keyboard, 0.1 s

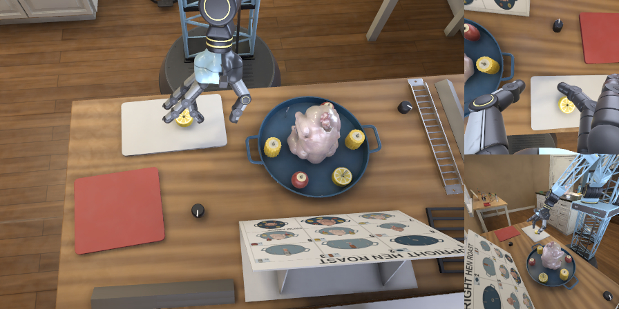R -15 833 472, -3 87 -50, -100 -7 -6, 63, tips 0 -44 176, 30 122 160, 0 42 178, -30 125 157. Camera 949, 3 92 40, 100 -3 0

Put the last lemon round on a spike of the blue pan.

> a20 f9 w11 i1 e3
